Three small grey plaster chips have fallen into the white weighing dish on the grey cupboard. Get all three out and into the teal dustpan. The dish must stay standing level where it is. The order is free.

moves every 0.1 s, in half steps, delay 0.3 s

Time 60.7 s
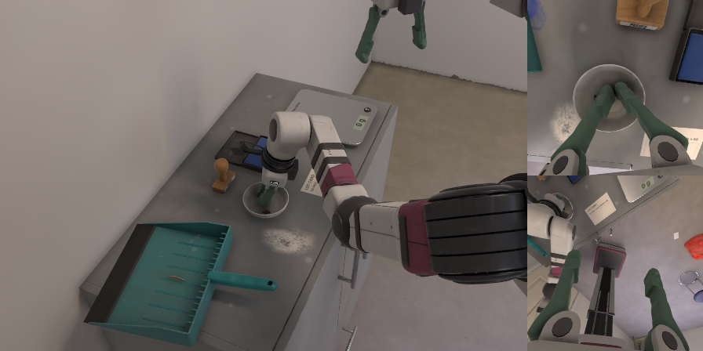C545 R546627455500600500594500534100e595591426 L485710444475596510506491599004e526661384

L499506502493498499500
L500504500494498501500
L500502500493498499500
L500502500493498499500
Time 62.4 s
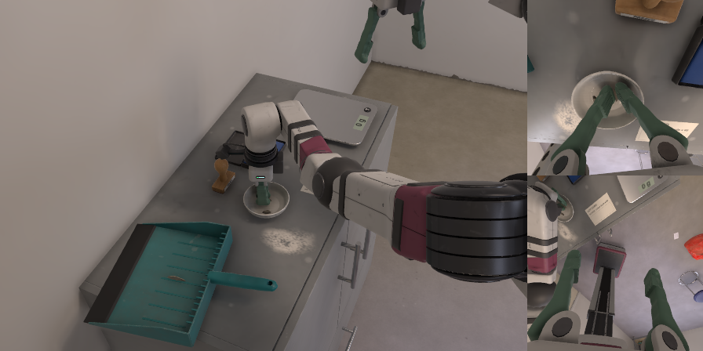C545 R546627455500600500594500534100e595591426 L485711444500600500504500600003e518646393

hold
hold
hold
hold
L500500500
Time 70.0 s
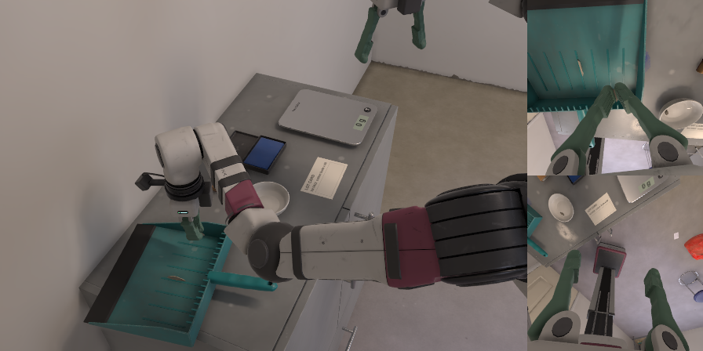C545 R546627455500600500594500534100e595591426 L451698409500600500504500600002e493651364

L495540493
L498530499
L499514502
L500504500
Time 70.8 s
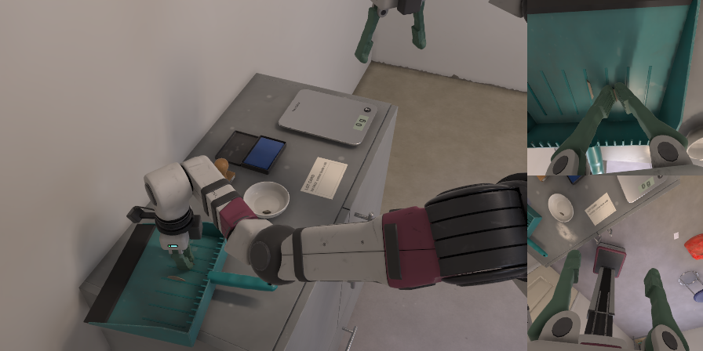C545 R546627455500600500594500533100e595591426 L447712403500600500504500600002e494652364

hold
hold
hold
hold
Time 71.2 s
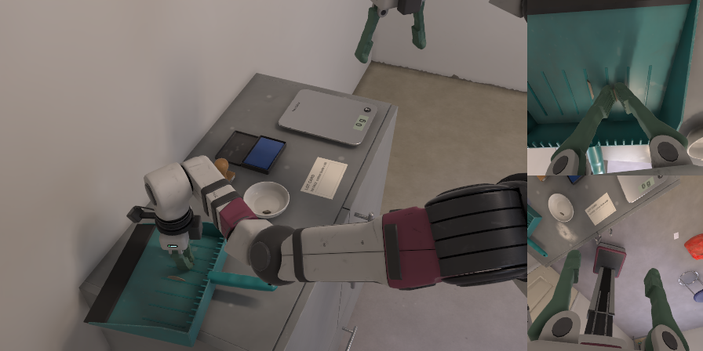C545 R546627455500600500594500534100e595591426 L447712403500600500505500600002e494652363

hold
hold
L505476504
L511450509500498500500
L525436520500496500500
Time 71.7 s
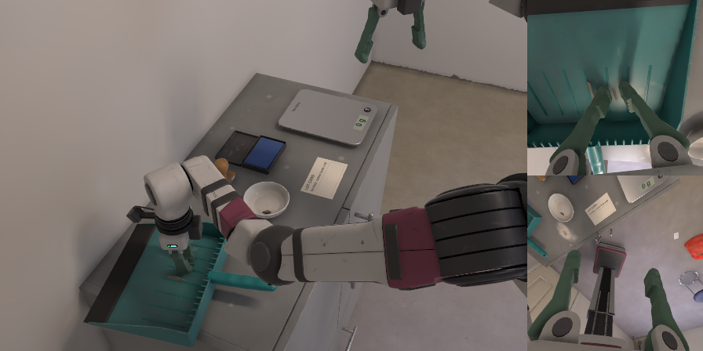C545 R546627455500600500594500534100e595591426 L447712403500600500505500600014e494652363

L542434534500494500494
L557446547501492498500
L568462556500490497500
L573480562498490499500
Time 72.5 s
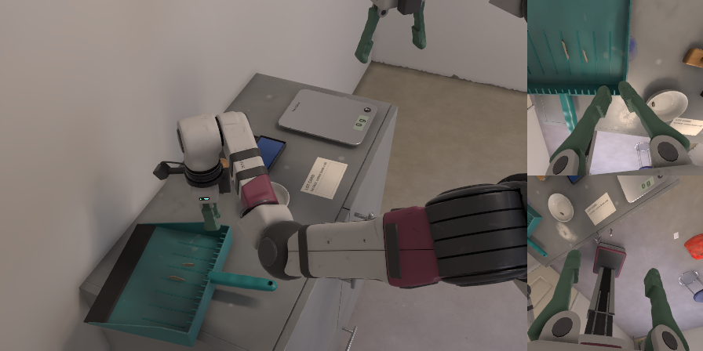C545 R546627455500600500594500534100e595591426 L463694417500600500496500600012e498654368

L551526545501494498500
L539530534500496500500
L529534524
L517532514
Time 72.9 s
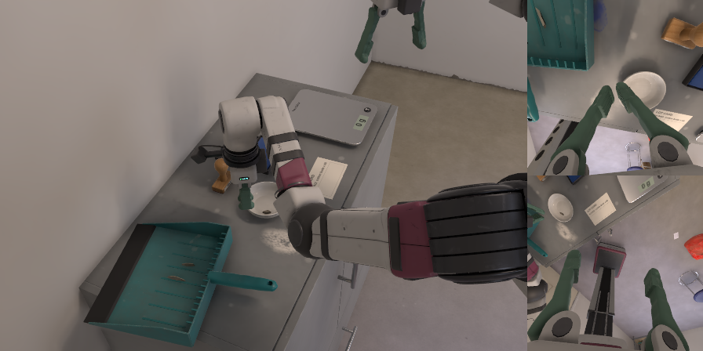C545 R546627455500600500594500533100e595591426 L479697430500600500489500599006e509656378

L508526506
L503516503
hold
hold
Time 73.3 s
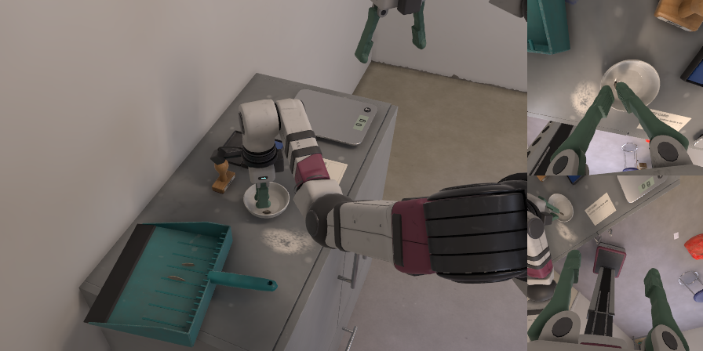C545 R546627455500600500594500534100e595591426 L485704435500600500487500599006e516657383

hold
L508508499500498500500
L514516499500496500500
L510518500
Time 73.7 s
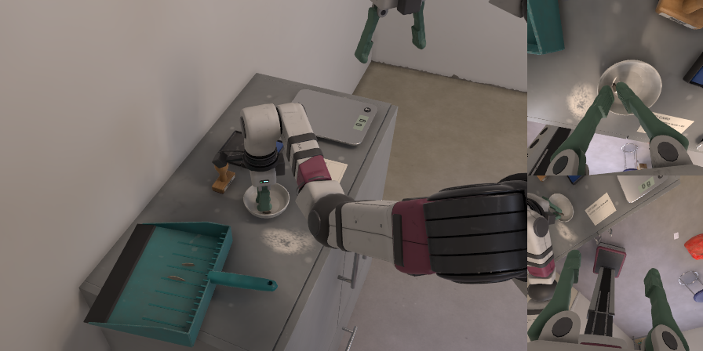C545 R546627455500600500594500534100e595591426 L486706436500600500487500599006e516657383

L504516501
L500512500
L500508500
L500504503
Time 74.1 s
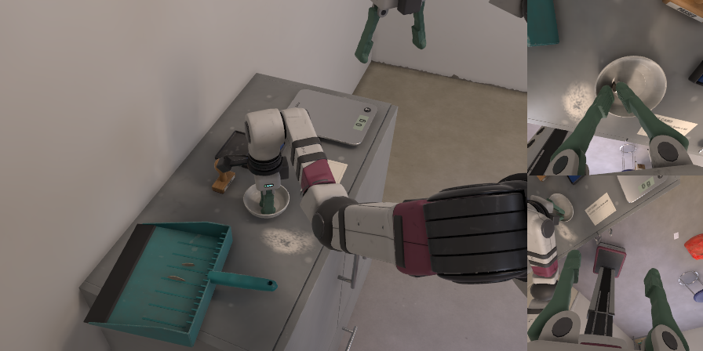C545 R546627455500600500594500534100e595591426 L488709436500600500486500599006e518658382

L500504503
L498502506
L498502509
L498504512
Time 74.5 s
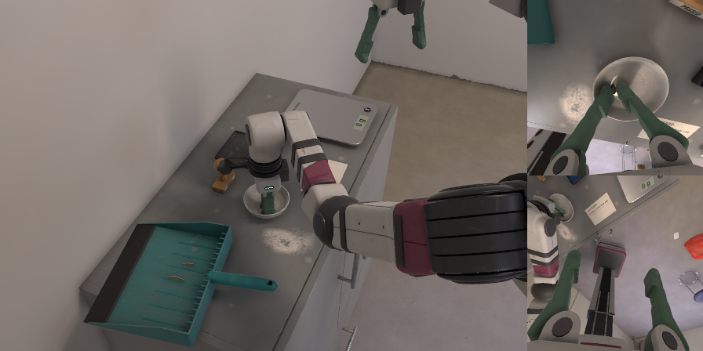C545 R546627455500600500594500534100e595591426 L488710436500600500486500599006e518658383

L498504512
L499500507
L500498503502500501500
L497498500504502511500
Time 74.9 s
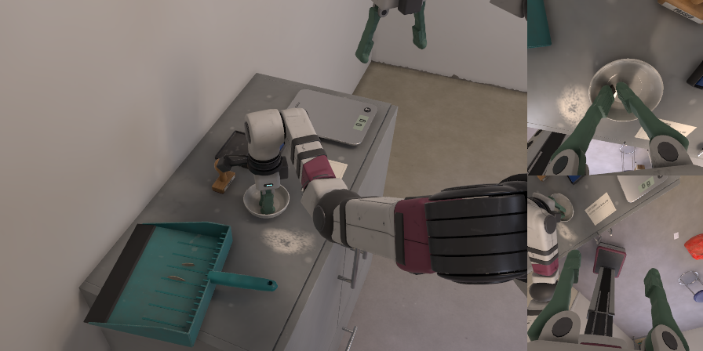C545 R546627454500600500594500534100e595591426 L487710438500600500486500599006e518657385

L495496493508506519500
L496496492509506523500
L495498493508506525500
L494498495508506525500
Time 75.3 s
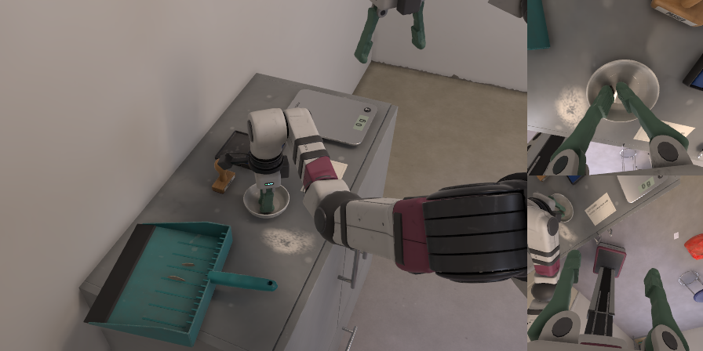C545 R546628455500600500594500533100e595591426 L487710438495600502487497599006e519657384

L494498495508506522500
L495498496504504514500
hold
hold
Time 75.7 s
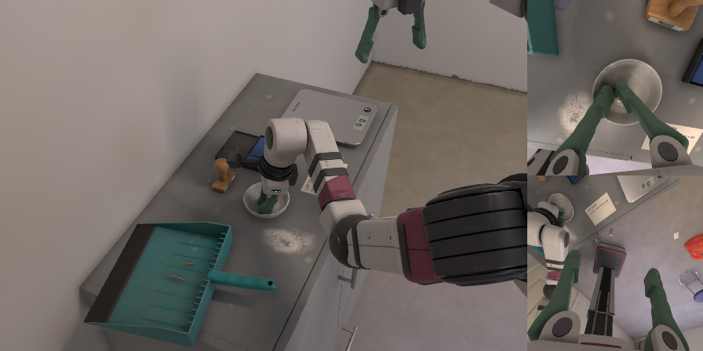C545 R546627455500600500594500534100e595591426 L486709437477597510493488599006e524665378

L502502501500500500500
hold
L501500498
L501498496490498502500
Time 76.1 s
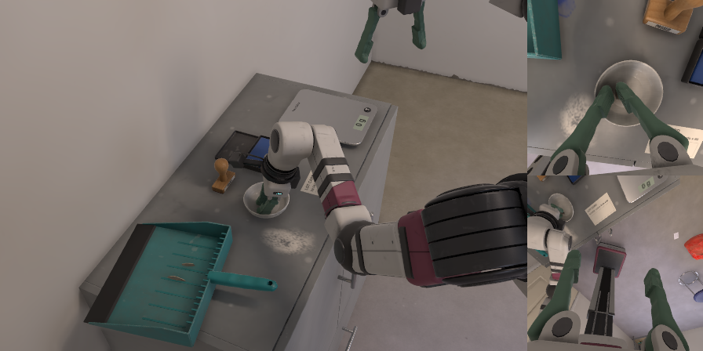C545 R546627455500600500594500534100e595591426 L485709436473596511495487599006e526667377

L502500494480496502500
L502500494476496501500
L502500494477496502500
L503498497486498501500
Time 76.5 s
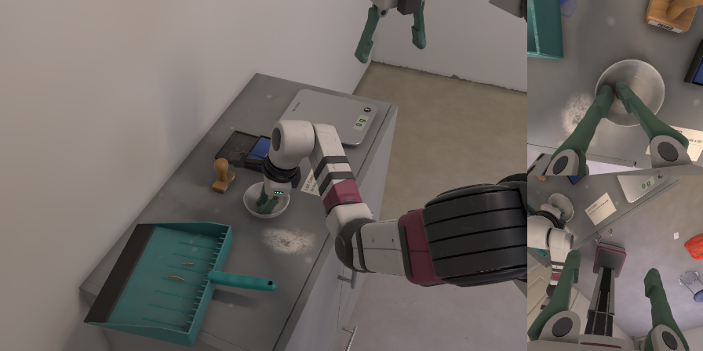C545 R546627455500600500594500534100e595591426 L485709436472596507494492599006e527666378

L501498498494498501500
hold
hold
L499502502
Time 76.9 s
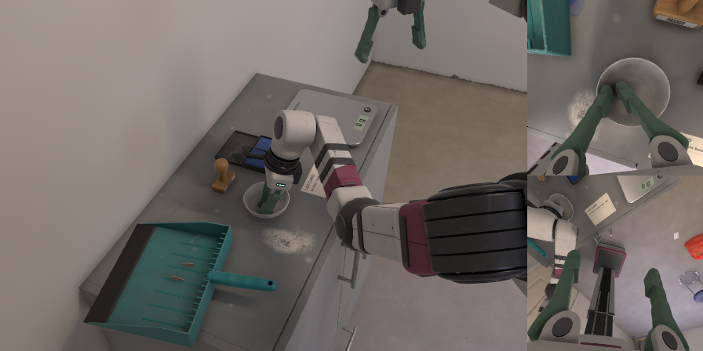C545 R546627455500600500594500534100e595591426 L486709435471596493492505600006e527661384

hold
L499502502
L499502502
L500504500
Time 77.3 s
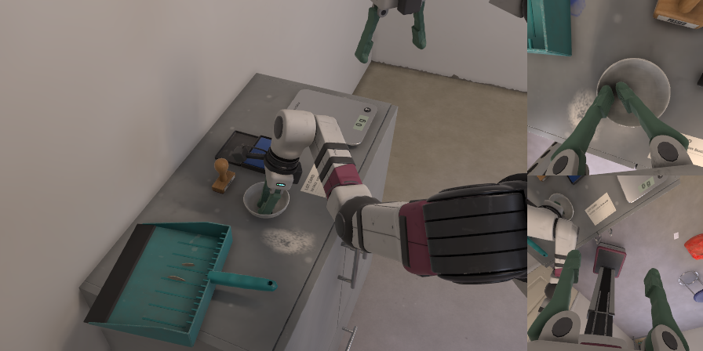C545 R546627455500600500594500534100e595591426 L486709435471595493491505599006e527661385

hold
hold
L500502500
hold
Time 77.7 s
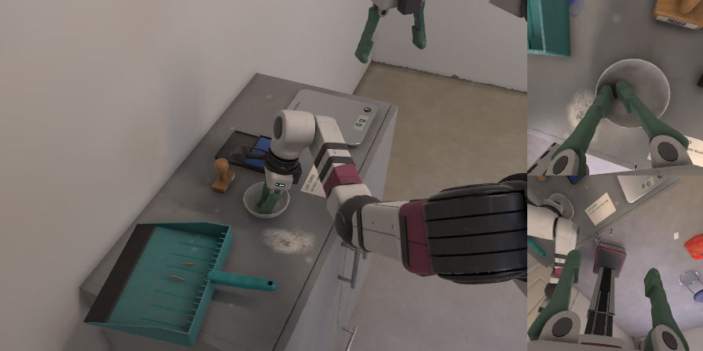C545 R546627455500600500594500534100e595591426 L486710435471595493491505599006e527661385

L500498500
L500494500
L497488500505502494500
L495484503511502486500
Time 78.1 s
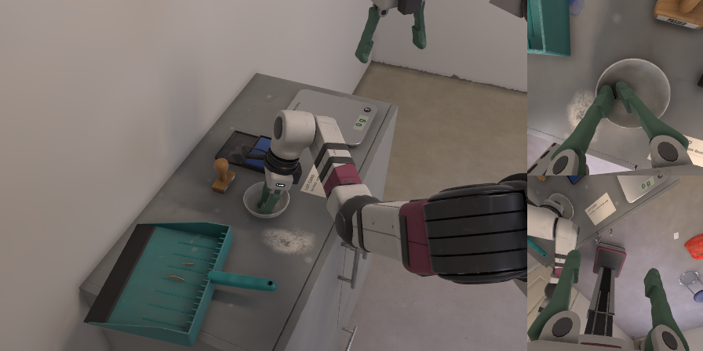C545 R546627455500600500594500534100e595591426 L486710435471595493491505599006e527661385

L494488501509502486500
L497494500504502493500
hold
hold
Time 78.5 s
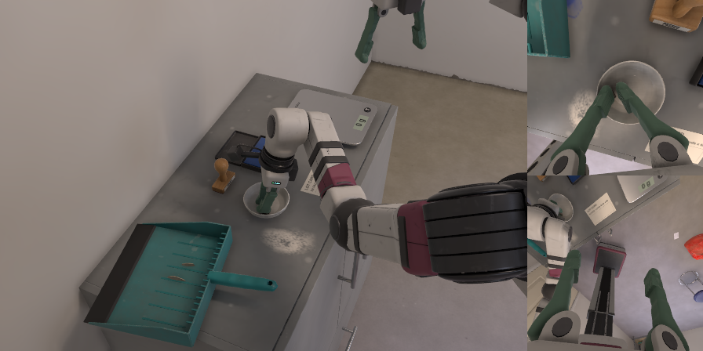C545 R546627455500600500594500534100e595591426 L485707436477597498492501600006e525661383

hold
L500506503500500510500
L498512506499502517500
L499512504500502513500
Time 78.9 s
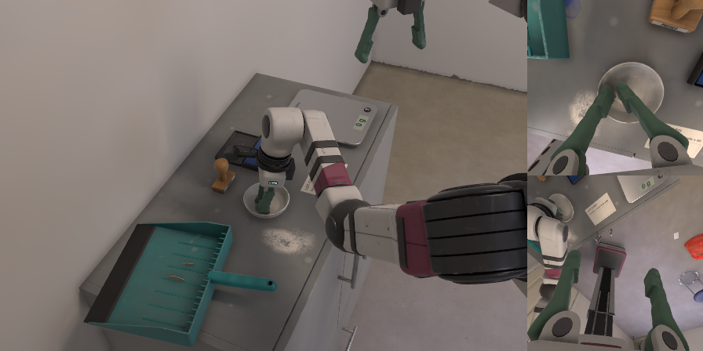C545 R546627455500600500594500534100e595591426 L485707436479598498493500600006e523661383

L500508503501500506500
L500506500
L498504499
L499502502
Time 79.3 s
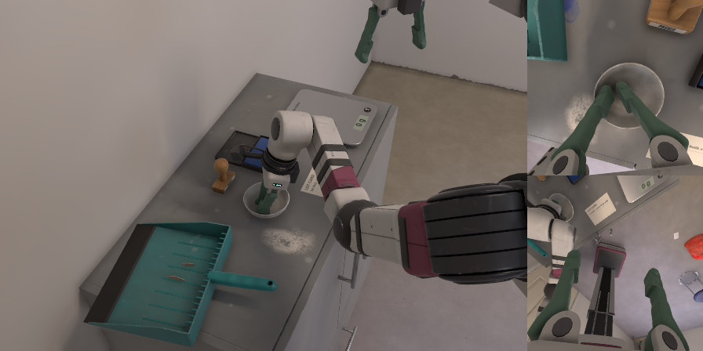C545 R546627455500600500594500534100e595591426 L485709437471596498494500600006e526662383

L501502506
L501502508
L501502514
L500502516
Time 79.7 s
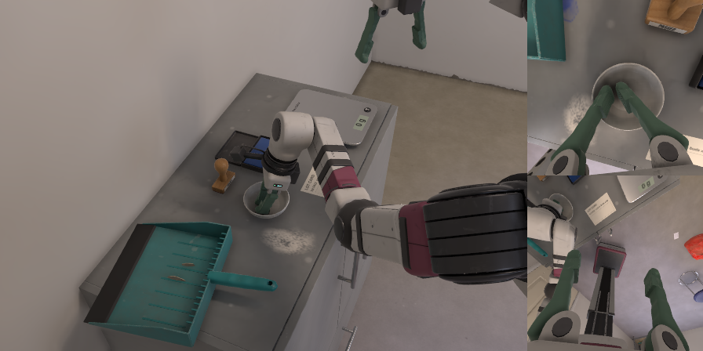C545 R546627455500600500594500534100e595591426 L484709437471596498494500600006e527662383

L500500516
L501498514
L503498513
L501498508
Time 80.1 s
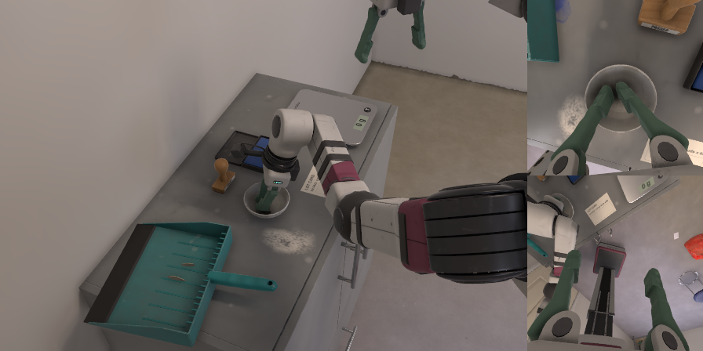C545 R546627455500600500594500534100e595591426 L485710440471596498494500600006e527659386

hold
L500496500
L501494498500498500500
L502494494501490496500
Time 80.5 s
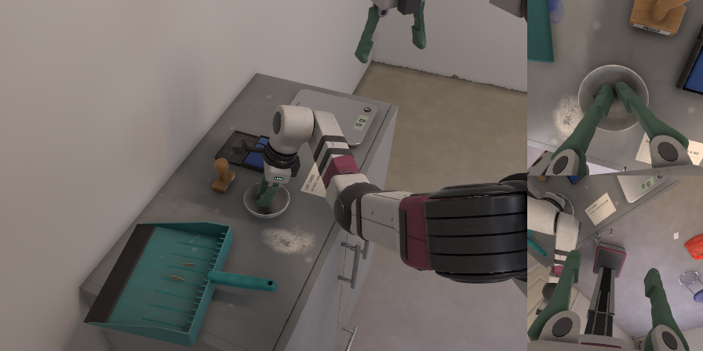C545 R546627455500600500594500534100e595591426 L485710442471596498494500600006e527657388

L503498490503482490500
L504500485503478487500
L503500484502478488500
L504500485502478488500
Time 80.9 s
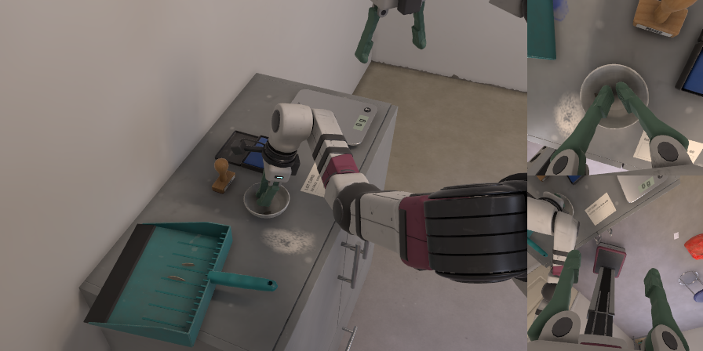C545 R546627455500600500594500534100e595591426 L485709442473596498489499599006e527657388

L504502485502478488500
L502500491501486493500
hold
hold
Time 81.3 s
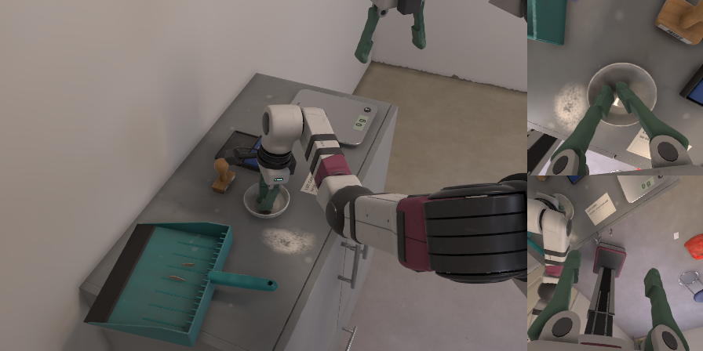C545 R546627455500600500594500534100e595591426 L486709438483598495472500596006e524657387

hold
L498500496498510509500
L497500495496520517500
L497500495495522522500
L495500493495522522500
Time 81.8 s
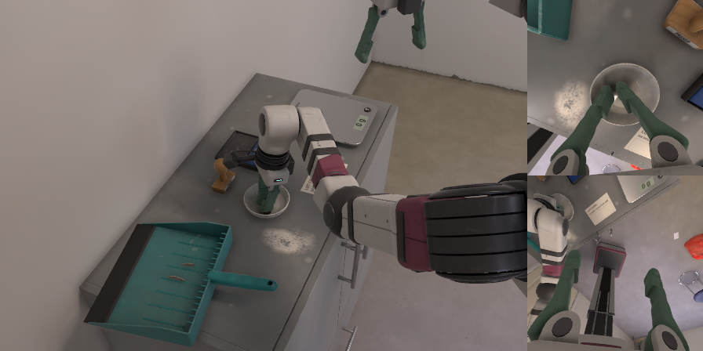C545 R546627455500600500594500534100e595591426 L486709438485599495468500595006e523657386

L498502496496514515500
L498504499
L500504500
hold
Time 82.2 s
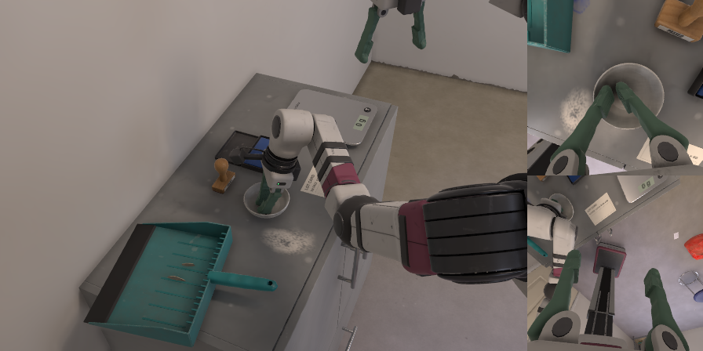C545 R546627455500600500594500534100e595591426 L485709436470595496483499599006e527661384

L500504500
hold
hold
hold
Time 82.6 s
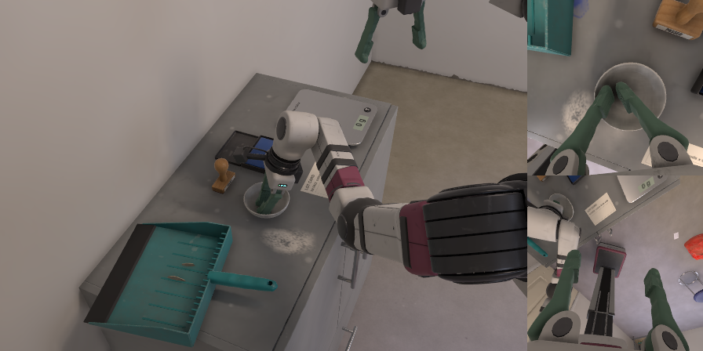C545 R546627455500600500594500534100e595591426 L485709436467594495485500599006e528662384

L499502502
L499502504
L499502507
L501504508
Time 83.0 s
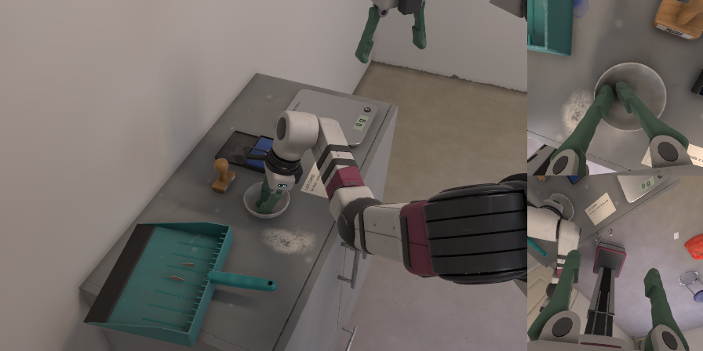C545 R546627455500600500594500534100e595591426 L485709436467594495485500599006e528661384

L500504510
L500504513
L500502513
L501502514
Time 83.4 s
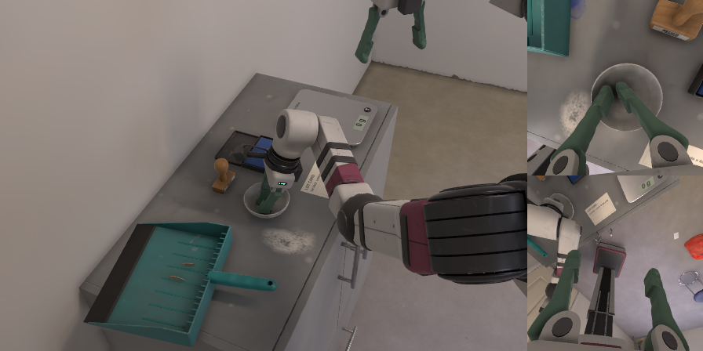C545 R546627455500600500594500534100e595591426 L485709438467594495485500599006e528660385

L500502516
L498502512
L499500507
hold
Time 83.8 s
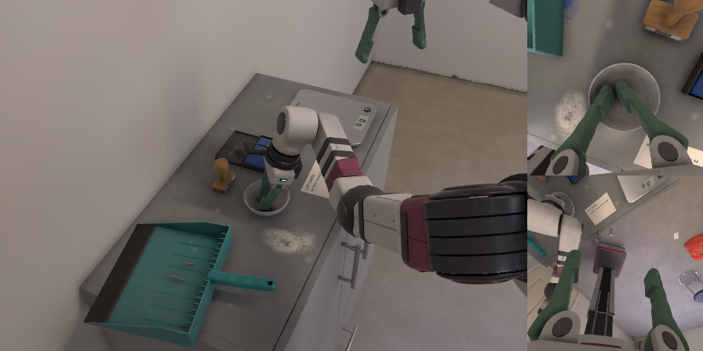C545 R546627455500600500594500534100e595591426 L485710440468594495485500599006e528658388

L502498501
L500496500
L500494500
L500494497501498498500
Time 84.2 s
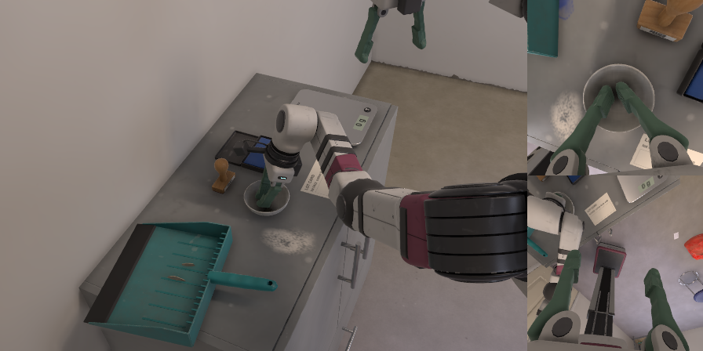C545 R546627455500600500594500533100e595591426 L485710442468594495485500599006e528656390

L503498490502490491500
L505500484503482484500
L505500481505478481500
L505500481505478481500
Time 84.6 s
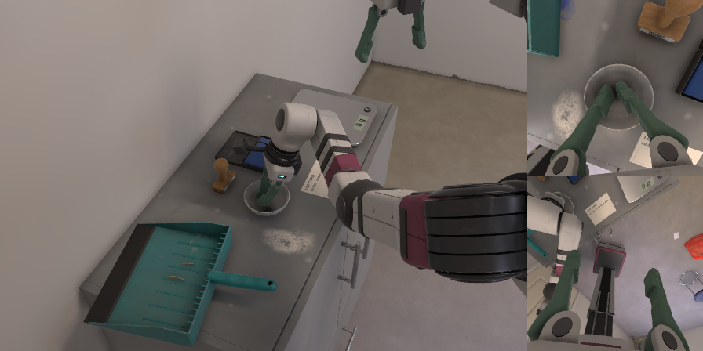C545 R546627455500600500594500534100e595591426 L485709441469595495483500599006e528656389

L504500488503488487500
L501500496501496496500
hold
hold
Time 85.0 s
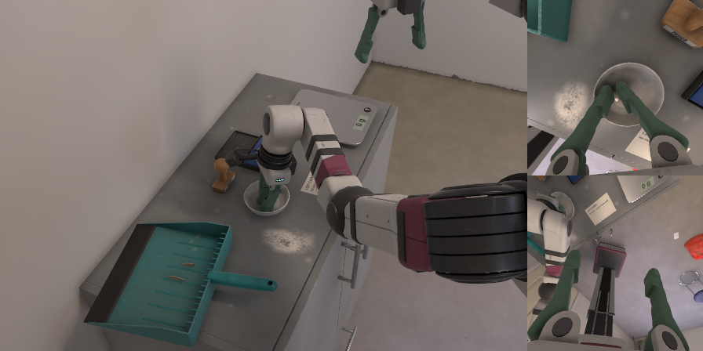C545 R546627455500600500594500534100e595591426 L486709438483598494469500595006e524657387

L499488504501506506500
L500478510502514510540
L500476516503518513540
L499476523503520515540
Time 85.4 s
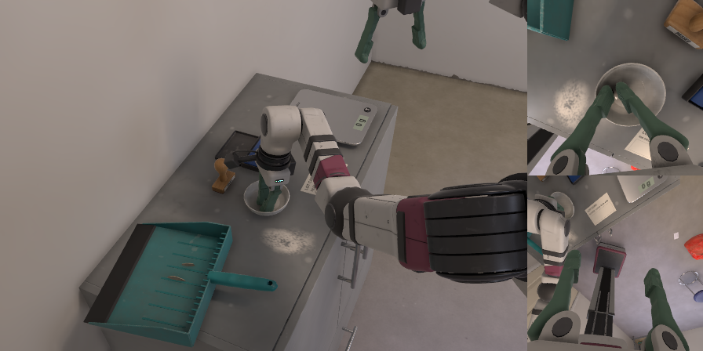C545 R546627455500600500594500534100e595591426 L486709437483598495469500595006e523658386

L497482529503520518540
L499490530503520518540
L498498524501518514540
L500502516502514510540
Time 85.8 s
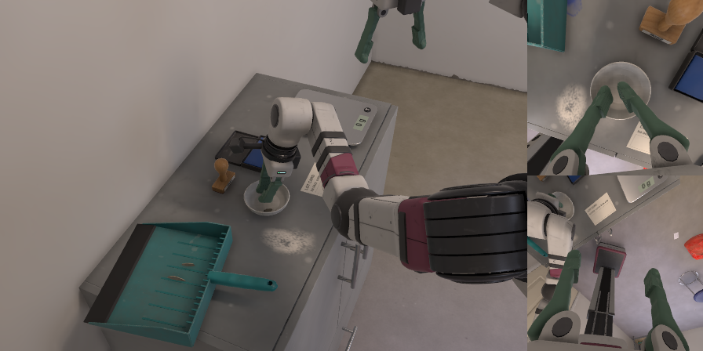C545 R546627455500600500594500534100e595591426 L486703442472596500482495598014e526658387

L499502507502508504540
L500500500502502501535
hold
hold
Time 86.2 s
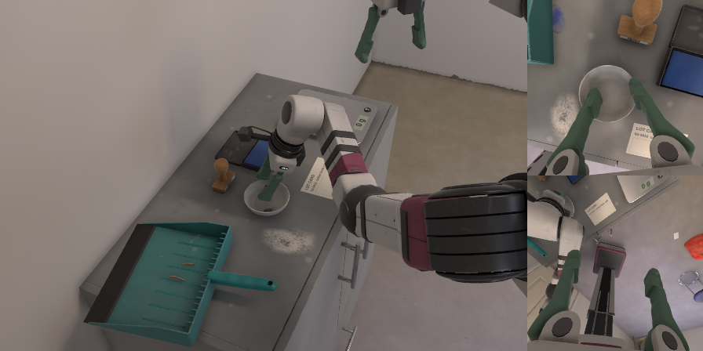C545 R546627455500600500594500533100e595591426 L486703446464593506495492600046e529658388

hold
hold
L500500500
hold
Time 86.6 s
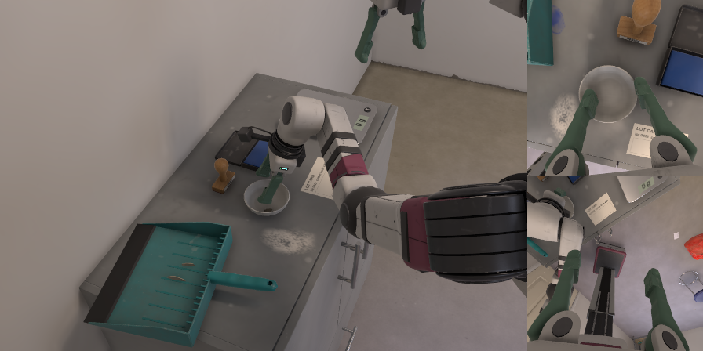C545 R546627455500600500594500534100e595591426 L486703446464593506495491600064e529659388

hold
L499510502
L500518503
L502518501
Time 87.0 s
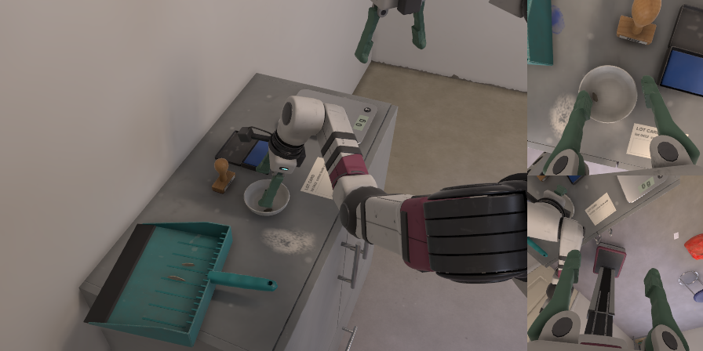C545 R546627455500600500594500534100e595591426 L486703446464593506495491600080e529659388

L500514500
L500512500
L500506500
L501502498
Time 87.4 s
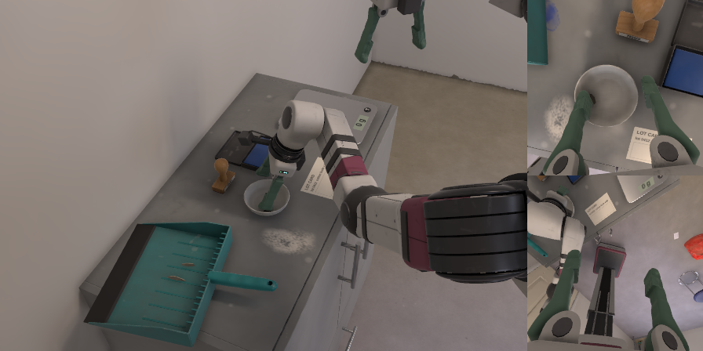C545 R546627455500600500594500534100e595591426 L486706447464593506495492600080e530658388

hold
hold
hold
hold
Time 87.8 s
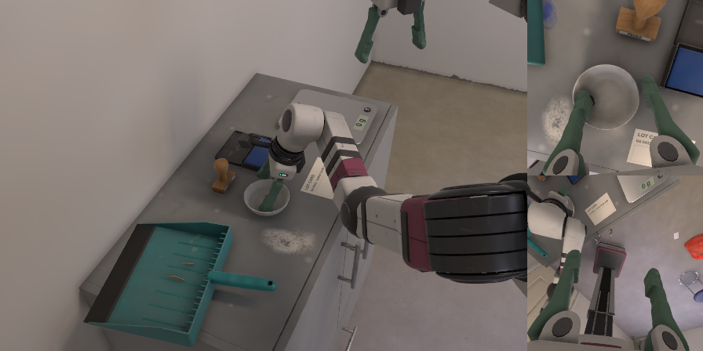C545 R546627455500600500594500534100e595591426 L486708446464593506495491600080e530659388

L501502498
hold
L500502500
hold
L500502500
hold
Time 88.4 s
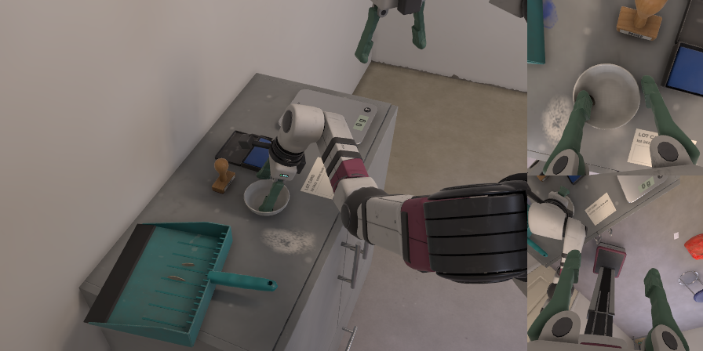C545 R546627455500600500594500534100e595591426 L486708446464593506495492600080e530659387

hold
L500502500500500500478
hold
hold
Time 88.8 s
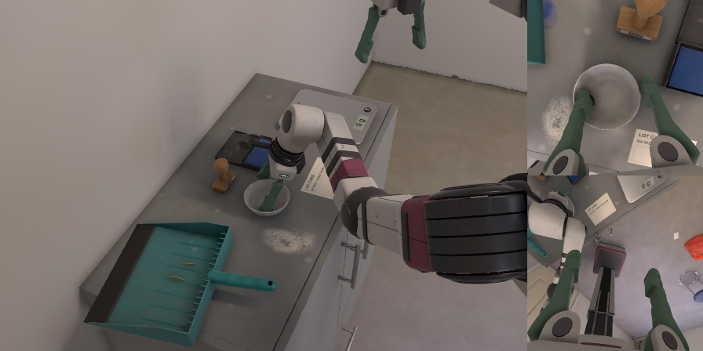C545 R546627455500600500594500534100e595591426 L486708446464593506495492600080e530659388

hold
hold
L500504500
hold
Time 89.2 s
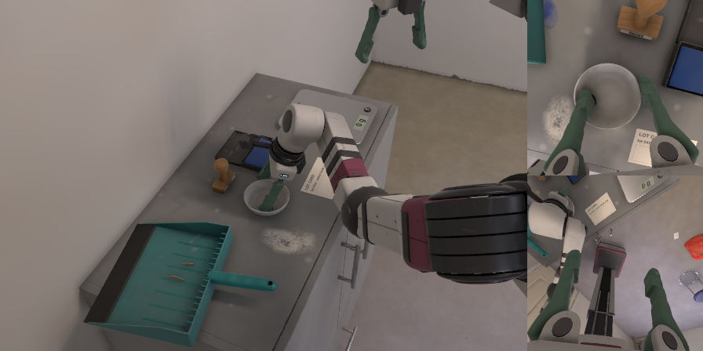C545 R546627455500600500594500534100e595591426 L486708446464593506495492600070e530659388

hold
L500502500500500500492
hold
R500500500
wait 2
L500504497
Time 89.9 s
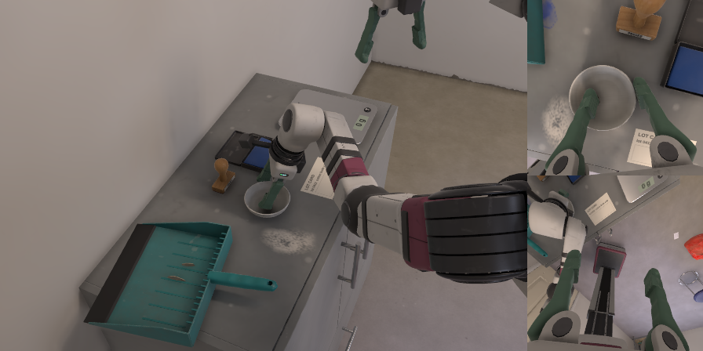C545 R546627455500600500594500534100e595591426 L486708446464593505495492600058e530658388

hold
hold
hold
L499496502
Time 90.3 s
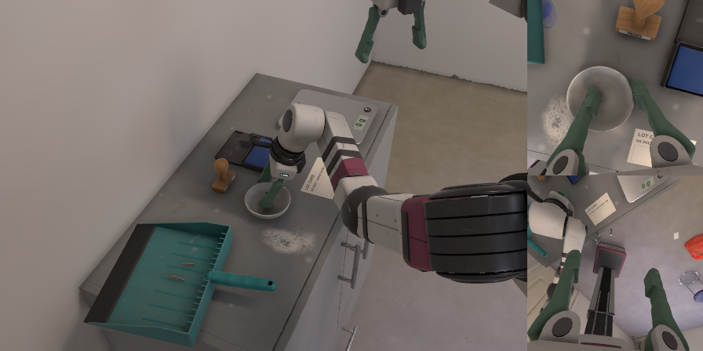C545 R546627455500600500594500534100e595591426 L486708446464593506495492600050e530659388

L499490502
L499480502
L500474500500500500460
L501476493500500497460
L501484486498500493460
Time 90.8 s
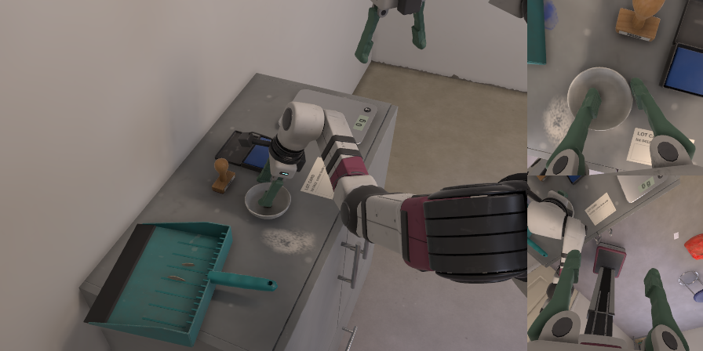C545 R546627455500600500594500534100e595591426 L486707447464593506495492600050e530658388

L501492480496500489500
L500498474494500488460
L501506473494500488500
L500512474494500485500
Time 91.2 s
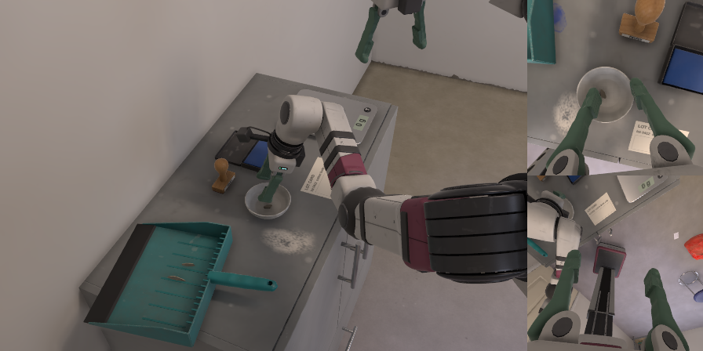C545 R546627455500600500594500534100e595591426 L486702445467594505495493600045e529659387

L502518478494500485500
L503522484496500489500
L500520490497500495500
L500516497
